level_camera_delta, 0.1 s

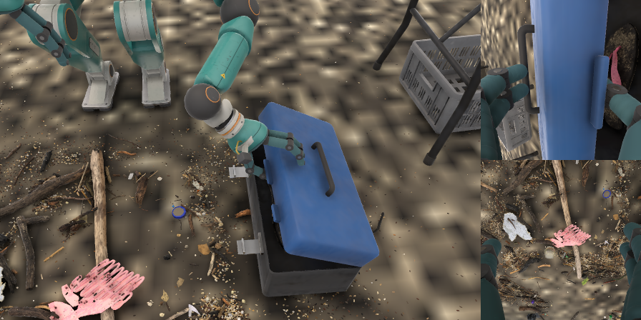R -391 402 602, 0 100 0, 100 0 9, 126, tips 0 -75 146, 12 74 147, -12 74 147. L 96 660 565, 73 67 -14, -68 73 -1, 72, tips 0 46 146, 12 -43 147, -12 -43 147. Camera 908, 0 75 66, 100 0 0

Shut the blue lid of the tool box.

R500500500 L480525496506506492499t500499500i500500500m500500500
